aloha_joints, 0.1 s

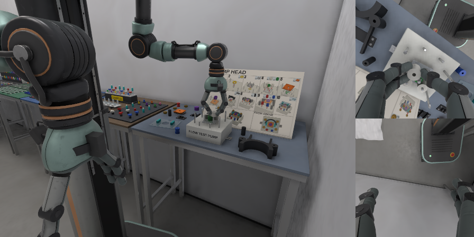R joints -44 19 125 14 -80 -79, 182 -289 138, 0 0 -100, 0 100 0, 126, tips 0 -75 146, 12 74 147, -12 74 147. L joints -19 12 109 11 -89 20, 310 290 121, 0 0 -100, -96 -28 0, 13, tips 0 17 144, 12 -12 146, -12 -15 146. Torso joints 945. Base. Camera 392 -471 374, -29 89 -35, 95 30 -2
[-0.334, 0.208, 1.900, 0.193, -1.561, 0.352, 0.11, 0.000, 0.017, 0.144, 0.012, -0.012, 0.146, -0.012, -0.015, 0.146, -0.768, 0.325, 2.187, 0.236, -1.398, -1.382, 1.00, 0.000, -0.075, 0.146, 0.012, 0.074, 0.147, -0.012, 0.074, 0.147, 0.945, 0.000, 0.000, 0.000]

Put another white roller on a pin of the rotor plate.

[-0.337, 0.217, 1.900, 0.203, -1.557, 0.355, 0.00, 0.000, 0.009, 0.141, 0.012, -0.005, 0.144, -0.012, -0.008, 0.144, -0.768, 0.325, 2.188, 0.235, -1.398, -1.382, 1.00, 0.000, -0.075, 0.146, 0.012, 0.074, 0.147, -0.012, 0.074, 0.147, 0.945, 0.000, 0.000, 0.000]
